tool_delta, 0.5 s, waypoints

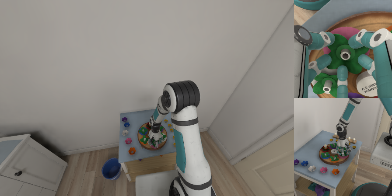R 68 817 406, 2 99 -14, -18 14 97, 50, tips 0 -33 146, 26 -9 144, 20 26 146, -20 26 146, -26 -9 144. Base. Camera 873, 0 63 77, 100 0 0

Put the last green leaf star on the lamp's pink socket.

R500501507500500500485t500505499i500500500m496496498r504496498l500500500 B500500500
